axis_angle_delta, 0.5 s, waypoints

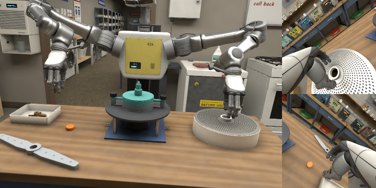R 581 -315 994, 0 0 -100, 100 0 0, 42, tips 14 22 135, 26 80 136, 7 80 136, -11 43 71. L 561 378 925, 0 -1 -100, -100 1 0, 64, tips 12 -11 134, 26 -91 135, 7 -90 135, -11 -43 71. Base. Camera 1382 57 1245, -95 -5 -31, -6 100 4

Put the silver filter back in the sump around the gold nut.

right position: 0.0 0.0 0.0; gripper: 4.3; thumb: 0.0 0.0 0.0; index: 0.0 0.1 0.0; middle: 0.0 0.0 0.0; ring: 0.0 0.0 0.0
left position: 0.0 -0.2 -2.4; gripper: 4.6; thumb: 0.2 -0.8 0.0; index: 0.0 1.0 0.0; middle: 0.0 1.0 0.0; ring: 0.0 0.0 -0.1
base: 0.0 0.0 0.0
